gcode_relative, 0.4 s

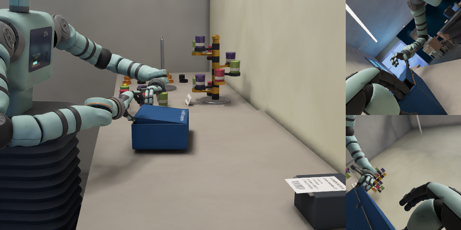R 422 -66 132, 33 69 -64, 27 58 77, 49, tips 11 9 105, 18 71 106, 3 70 105. L 426 186 77, 1 -60 -80, 1 80 -60, 36, tips 13 -15 105, 18 -64 106, 3 -63 105. Base. Camera 669 -1426 464, -9 96 -25, 100 9 -2

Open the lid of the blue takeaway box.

T1 G91 G1 X-1.6 Y0.3 Z-13.5 A0.0 B0.0 C0.0 S43.9
T1 M100 (thumb) 1.6 -1.0 -1.0
T2 G91 G1 X-2.1 Y1.9 Z10.7 A0.1 B-0.1 C1.1 S33.0
